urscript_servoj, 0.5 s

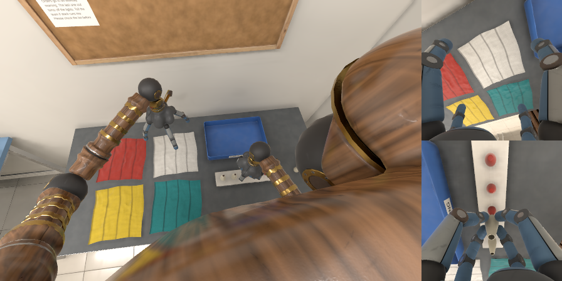R joints -15 -41 18 128 12 -88 -112, 241 -325 916, 0 0 -100, -39 92 0, 26, tips 0 -22 178, 22 0 179, 0 23 179, -24 0 179. L joints 21 42 -78 96 43 -103 155, 586 -45 1066, 0 0 -100, 0 -100 0, 195, tips 0 110 179, 110 0 179, 0 -110 179, -110 0 179. Torso joints 637. Base. Head -28 64. Camera 89 -30 1860, 39 -20 -90, -46 -89 0
servoj([-0.2655, -0.7206, 0.3161, 2.2340, 0.2042, -1.5399, -1.9501]) # right
rq_move(222) # right
set_thumb([0.000, -0.022, 0.178]) # right
set_index([0.022, 0.000, 0.179]) # right
set_middle([0.000, 0.023, 0.179]) # right
set_ring([-0.024, 0.000, 0.179]) # right
servoj([0.3658, 0.7400, -1.3650, 1.6796, 0.7421, -1.7913, 2.6965]) # left
rq_move(0) # left
set_thumb([0.000, 0.110, 0.179]) # left
set_index([0.110, 0.000, 0.179]) # left
set_middle([0.000, -0.110, 0.179]) # left
set_ring([-0.110, 0.000, 0.179]) # left
set_torso([0.637])
set_base([0.000, 0.000, 0.0000])
set_head([-0.4804, 1.1188])

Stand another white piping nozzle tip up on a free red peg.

servoj([-0.2626, -0.7156, 0.3125, 2.2051, 0.2037, -1.5132, -1.9565]) # right
rq_move(241) # right
set_thumb([0.000, -0.016, 0.176]) # right
set_index([0.012, 0.000, 0.174]) # right
set_middle([-0.001, 0.015, 0.175]) # right
set_ring([-0.013, 0.000, 0.174]) # right
